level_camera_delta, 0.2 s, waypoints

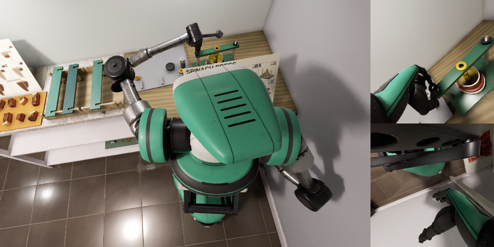R 307 1053 202, 56 46 -69, -21 89 41, 96, tips 15 -12 123, 21 106 124, 4 106 125, -13 107 122, -28 104 102. L 4 746 728, -1 100 0, 2 0 -100, 9, tips 17 -30 106, 18 -63 108, 6 -44 67, -10 -42 59, -21 -40 54. Base. Camera 1778, -7 91 40, 100 8 0

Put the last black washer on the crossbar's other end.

R500500500 L500509499500501500497t500499499i500503499m500500500r500499498l501500500 B500500501
